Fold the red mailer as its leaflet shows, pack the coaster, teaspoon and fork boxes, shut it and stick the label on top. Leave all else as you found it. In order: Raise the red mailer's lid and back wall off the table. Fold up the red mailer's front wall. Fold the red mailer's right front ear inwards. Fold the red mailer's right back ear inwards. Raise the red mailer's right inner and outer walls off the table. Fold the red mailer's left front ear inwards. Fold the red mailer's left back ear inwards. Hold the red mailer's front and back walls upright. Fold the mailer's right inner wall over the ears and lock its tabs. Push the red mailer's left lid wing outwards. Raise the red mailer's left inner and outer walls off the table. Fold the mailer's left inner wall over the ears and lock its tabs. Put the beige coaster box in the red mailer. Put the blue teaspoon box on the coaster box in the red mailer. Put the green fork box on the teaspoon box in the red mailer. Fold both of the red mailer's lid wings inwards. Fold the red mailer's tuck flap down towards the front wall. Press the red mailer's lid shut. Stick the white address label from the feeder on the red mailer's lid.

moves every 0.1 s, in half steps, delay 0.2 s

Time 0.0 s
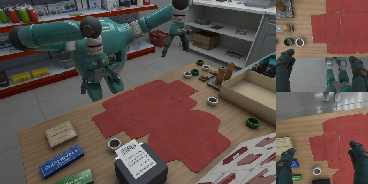C535 R461597401500600501586499551126t500425646i512574647m488574647e388551416 L548585463499600500414499449126t500575645i512426647m488426647e565542534

hold
R500494500 L500494500e506508496
R500478500e502502494 L500478500e514518488
R499462502498500499500e506498492 L499462502498500499500e513514484
R500450500e506490496 L500452500e510506480
R500446500e510480498 L498448499e505498478
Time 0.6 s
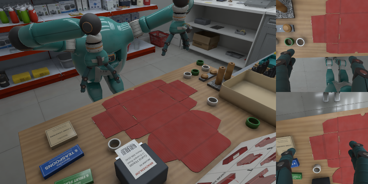C535 R461593401501600501586499551126t500425646i512574647m488574647e389550416 L548581463499600499414499449126t500575645i512426647m488426647e567544532

R500454500e507476499 L500454500e503492482
R500460500e506476500 L500460500e502490484
R500470500e504478500 L501470498e501492487
R501488498502500501500e505492498 L501486498502500501500e500498489
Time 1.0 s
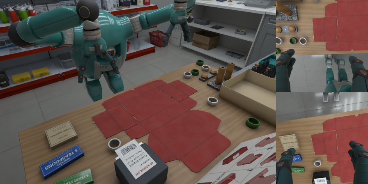C535 R461582401501600500586499551126t500425646i512574647m488574647e390546415 L548570463500600499414499449126t500575645i512426647m488426647e568544528

R501502498e505506498 L501500498e501504492
hold
hold
hold
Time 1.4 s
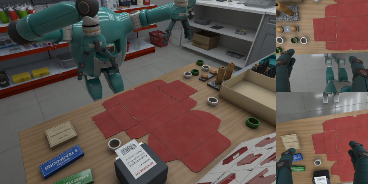C535 R461580401500600501586499551126t500425646i512574647m488574647e391545415 L548568463499600500414499449126t500575645i512426647m488426647e568543526

hold
B505498503
B518495511
B532490520
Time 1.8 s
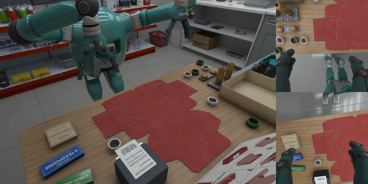C535 R461580401500600501586499551126t500425646i512574647m488574647e391545415 L548568463499600500414499449126t500575645i512426647m488426647e568543526

B542487525
L503504493 B543487525
B535490520
B519495511
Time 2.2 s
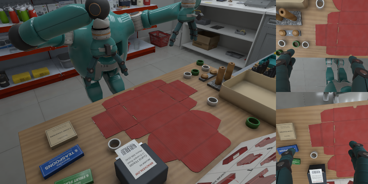C535 R473580388500600501583499556126t500425646i512574647m488574647e401545401 L556568455499600500417499444126t500575645i512426647m488426647e572543521

hold
hold
hold
hold
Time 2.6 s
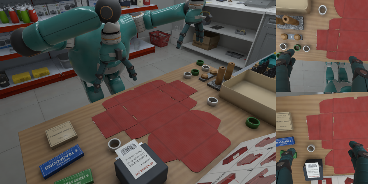C535 R480580382500600501581499558126t500425646i512574647m488574647e409545390 L561568452499600500419499442126t500575645i512426647m488426647e575543516

hold
hold
hold
hold
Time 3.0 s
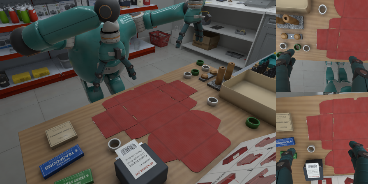C535 R480580382500600501581499558126t500425646i512574647m488574647e409545390 L561568452499600500419499442126t500575645i512426647m488426647e575543517

R502502501501498498500
R505504504503496497500
R511506511507492494500
R516506518509486489500
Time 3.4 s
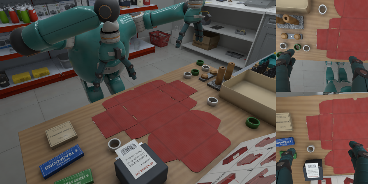C535 R480580383501600501581498559126t500425646i512574647m488574647e408545390 L561568452499600500419499442126t500575645i512426647m488426647e575543517

R519508523511480485500e490506498
R523510527515478480500e486506498
R527508533518474477500e486506498
R531506539520472472500e484510498
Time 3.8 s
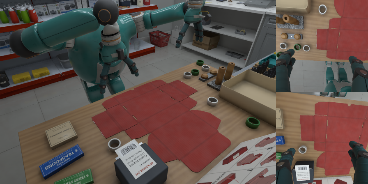C535 R484582387510599509573487567126t500425646i512574647m488574647e408546390 L560568452499600500419499442126t500575645i512426647m488426647e575543517

R535500545520470467500e482516497
R537496548521470461500e480518496
R540486549523470455500e477518497
R540480549523472451500e476520496
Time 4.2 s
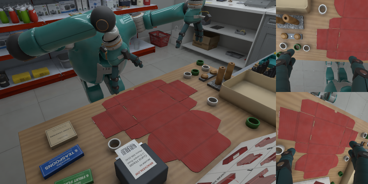C535 R491582397527592527551462577126t500425646i512574647m488574647e404549389 L561568452499600500419499442126t500575645i512426647m488426647e575543517

R538472548521474448500e473524497
R538458544520478441500e470520499
R537450535519486439500e468522500
R535442525517492438500e470520500
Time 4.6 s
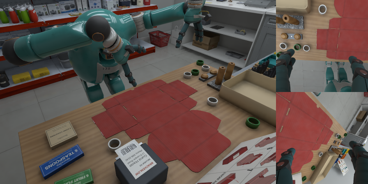C535 R501576408551571549516437576126t500425646i512574647m488574647e400553388 L561568452499600500419499442126t500575645i512426647m488426647e575543517

R532434511515500437500e467522501
R528432496513510436500e464524503
R522434479511520437500e464520504
R517438459507528442500e465518505
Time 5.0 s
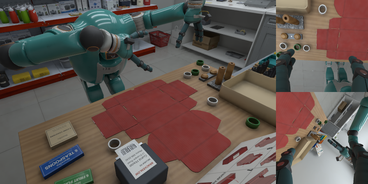C535 R509562412575535556481429568126t500425646i512574647m488574647e393557389 L561568452499600500419499442126t500575645i512426647m488426647e575543517

R516450442505536450500e470518505
R541466439503540460500e501520498
R578484443503542473500e545514491
R598508447500542485500e570510488
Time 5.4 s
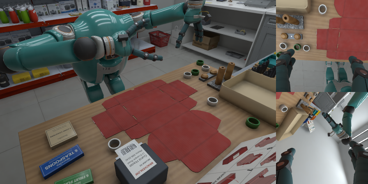C535 R513549401593499537471436571126t500425646i512574647m488574647e386561390 L560568452499600500419499442126t500575645i512426647m488426647e575543517

R599534450497544497500
R591560453494546510500e576508495
R583580463488544523500e576498499
R572602473485540537500e579500502
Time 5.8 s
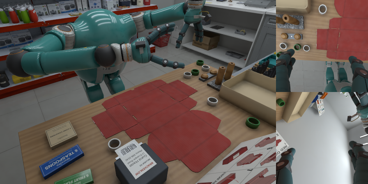C535 R533553389599492507490439579126t500425646i512574647m488574647e398563387 L561568452499600500419499442126t500575645i512426647m488426647e575543517

R558614485481534546500e578498506
R543624496477528555500e578494511
R528606505481524555500e570484514
R522514514515528532500e565472516
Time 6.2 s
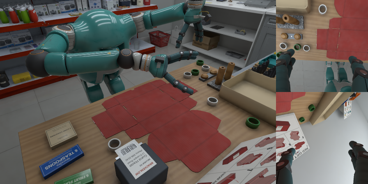C535 R547577383596520479528453583126t500425646i512574647m488574647e415564388 L561568452499600500419499442126t500575645i512426647m488426647e575543517

R521410524553536503500
R514364540572536489500
R497398540562530497500e532454517
R470492500526520526500e516482509
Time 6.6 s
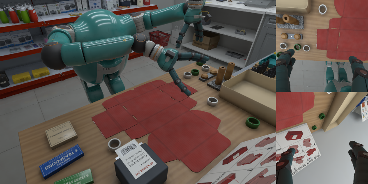C535 R552573387585542467553444563126t500425646i512574647m488574647e428558391 L561568452499600500419499442126t500575645i512426647m488426647e575544517

R448566463497510549500e502500501
R436592456487502557500e499512497
R435576464489498554500e494508498
R436566476492494551500e496504498
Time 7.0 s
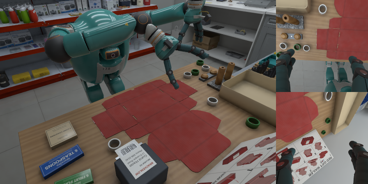C535 R543575386568564464573449546126t500425646i512574647m488574647e432553393 L561568452499600500419499442126t500575645i512426647m488426647e575543517

R439558481496492546500e501506498
R443550485498492542500e501510498
R453536489499492534500
R461528495501494529500
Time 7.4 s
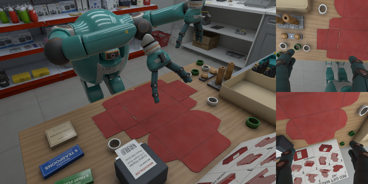C535 R529590381543582463583481553126t500425646i512574647m488574647e431555392 L561568452499600500419499442126t500575645i512426647m488426647e575543517

R467522497501494524500
R475516498501494518500
R484510498502498512500
R494506500500500504500
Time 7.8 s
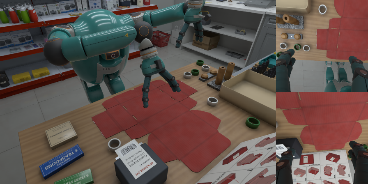C535 R520595380527590465582498558126t500425646i512574647m488574647e431555392 L561567452499600499419499442126t500575645i512426647m488426647e575543517

hold
R500500500
hold
hold
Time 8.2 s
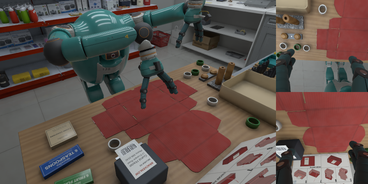C535 R519597379525591466582500558126t500425646i512574647m488574647e431555392 L560568452499600500419499442126t500575645i512426647m488426647e575543517

hold
L498502499499500502500
L492504499500500506500
L487508499500500511500
L483510499499500513500
L477512499498500516500e503502508
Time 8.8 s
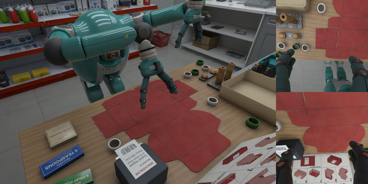C535 R519596379525591466582500558126t500425646i512574647m488574647e431555392 L559568452496600499419496442126t500575645i512426647m488426647e575544517

L471512497498500521500
L465510496497500527500
L460512498498498532500
L455508499499498534500e505512513
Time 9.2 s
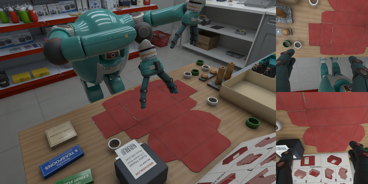C535 R519596379525591466582500558126t500425646i512574647m488574647e431555392 L553571451483598498420485442126t500575645i512426647m488426647e576545518

L451504499499496539500e505512513
L446496499498494542500e506514516
L446490499498492547500e508518518
L447484497501490550500e508522518
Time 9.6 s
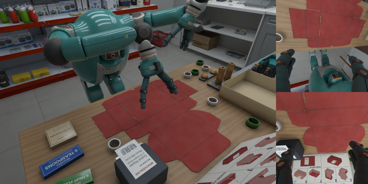C535 R519597379525591466582500558126t500425646i512574647m488574647e431555392 L542572451457590496429463440126t500575645i512426647m488426647e577548520

L448476496504486554500e507522520
L452464495505484556500e507522520
L457454493508482560500e507522520
L468446489509478562500e506522522
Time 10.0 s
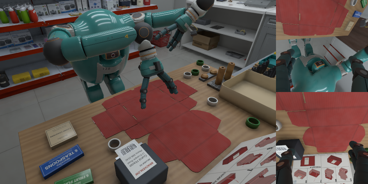C535 R519597379525591466582500558126t500425646i512574647m488574647e430555392 L530567450427568491453441435126t500575645i512426647m488426647e579552524

L481440483512476566500e506520528
L493434480515474569500
L508430475519472569500
L527432470523470570500
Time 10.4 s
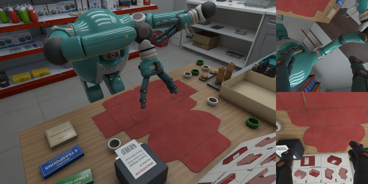C535 R519596379525591466582500558126t500425646i512574647m488574647e430555392 L524553447406528480496434425126t500575645i512426647m488426647e580557529

L547436465527468572500e503520529
L564444460530468573500e501512533
L580454458534468575500e501514535
L596470456536468575500e500518530
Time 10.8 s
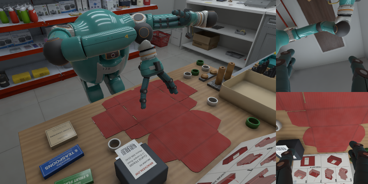C535 R519597379525591466582500558126t500425646i512574647m488574647e430555392 L531537439410484459544459420126t500575645i512426647m488426647e581562535

L610490455540468577500e500518532
L619508458542468576500e498510536
L622528462544470577500e498510532
L623548464548472578500
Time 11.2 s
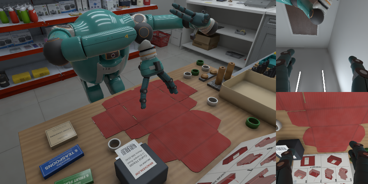C535 R519597379525591466582500558126t500425646i512574647m488574647e431555392 L554532429441457432570515430126t500575645i512426647m488426647e581565542

L621570468553472581500
L610584474554474583500
L590592481555478581500
L564588487554484574500
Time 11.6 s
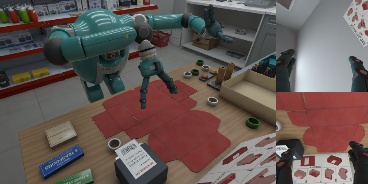C535 R519596379525591466582500558126t500425646i512574647m488574647e431555392 L582544421484465408554575462126t500575645i512426647m488426647e580566548

L541578491549486566500
L526570494546488556500
L515566495544490546500
L509554495542494535500e502502484
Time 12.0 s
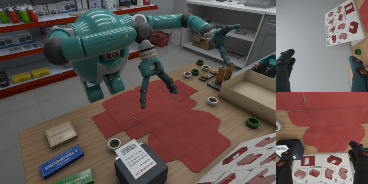C535 R519596379525591466582500558126t500425646i512574647m488574647e431555392 L594564418506499400508600500126t500575645i512426647m488426647e580567551

L503552493539496525500e504508476
L499548491538500518500
L496546488537504509500
L492540484536510502500
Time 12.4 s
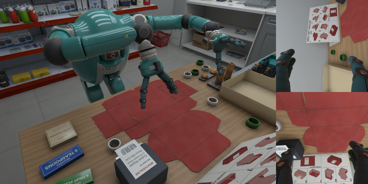C535 R519597379525591466582500558126t500425646i512574647m488574647e431555392 L596577417506531405483594529126t500575645i512426647m488426647e580568547

L488538482534514497500
L484534480534520492500
L480530481531524489500e497490440
L475524481527526487500e495488439
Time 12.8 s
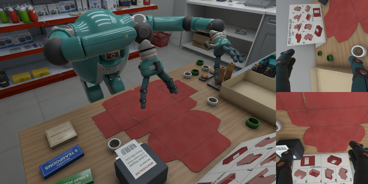C535 R519596379525591465582500558126t500425646i512574647m488574647e431555392 L594586414498555416485583554126t500575645i512426647m488426647e581569537

L475516483525526487500e493484445
L474514485522526488500e492486447
L475504487520526489500e489486452
L475504492517524490500e490486457
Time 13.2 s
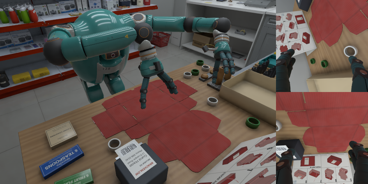C535 R519597379525591466582500558126t500425646i512574647m488574647e431555392 L588591411488571430505570571126t500575645i512426647m488426647e580567524

L479500493514522493500e490484461
L480500496513518495500e491484470
L484498498510516496500
L488496497506512496500
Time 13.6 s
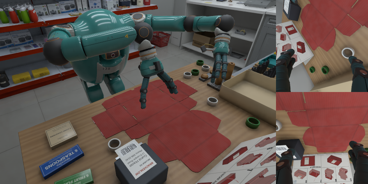C535 R519597379525591466582500558126t500425646i512574647m488574647e431555392 L583592409482579442522561576126t500575645i512426647m488426647e578563514

L494498500506508496500
L496498500
hold
hold
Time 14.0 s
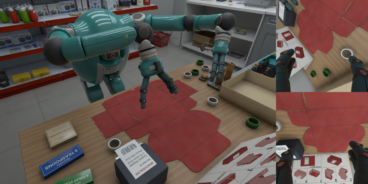C535 R519596379525591466582500558126t500425646i512574647m488574647e431555392 L580592409480583448530556577126t500575645i512426647m488426647e576561510

hold
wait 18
R508506497t500502501i500498501m500498501 L499508491t500498501i500502501m500502501
R516512492t500508503i500494502m500494502 L501514481t500492503i500506502m500506502
R520516489t500505500i500495500m500495500 L503516477t500495500i500505500m500505500
